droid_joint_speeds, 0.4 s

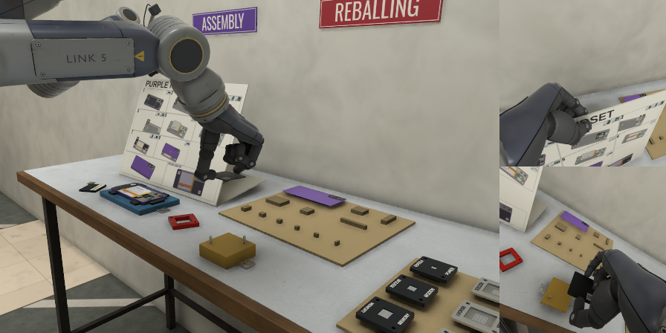R joints 3 -53 49 135 55 -58 -13, 210 -350 150, 7 14 -99, 92 -40 1, 24, tips 16 20 106, 16 74 109, 6 45 63, -10 43 56, -22 42 51. L joints -21 56 27 60 19 -90 0, 610 -29 269, -32 -56 -76, -93 35 13, 0, tips 16 -40 123, 21 -53 126, 2 -50 125, -13 -49 121, -27 -48 108. Torso joints 669. Base. Camera -350 -633 335, 89 38 -25, 40 -92 1

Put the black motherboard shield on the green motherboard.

[0.00, -0.01, 0.00, 0.00, 0.01, 0.00, -0.01, 0.90, 0.000, 0.000, 0.000, 0.000, 0.000, 0.000, 0.000, 0.000, 0.000, 0.000, 0.000, 0.000, 0.000, 0.000, 0.000, 0.09, 0.21, -0.04, -0.48, -0.07, 0.15, 0.02, 1.00, -0.005, 0.001, 0.000, 0.000, 0.001, -0.002, 0.000, 0.000, 0.000, 0.000, 0.000, 0.000, 0.000, 0.000, 0.000, 0.000, 0.000, 0.000, 0.000]
